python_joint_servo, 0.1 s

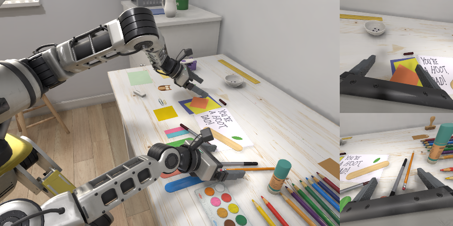R joints 67 -20 -76 45 -146 30 24, 574 285 20, 59 67 -45, 78 -62 9, 110. L joints 116 15 117 108 -45 -65 61, 401 614 50, 73 36 -58, 44 -90 0, 110. Torso joints 223. Camera 607 -163 488, -34 74 -58, 91 41 -1
right.servo_j([1.176, -0.349, -1.331, 0.789, -2.552, 0.516, 0.412])
right.gripper.move(0.110)
left.servo_j([2.023, 0.255, 2.047, 1.878, -0.778, -1.126, 1.057])
left.gripper.move(0.110)
torso.move(0.223)

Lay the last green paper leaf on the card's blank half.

right.servo_j([1.177, -0.353, -1.336, 0.780, -2.554, 0.520, 0.408])
left.servo_j([2.013, 0.367, 1.995, 1.826, -0.800, -1.150, 1.070])
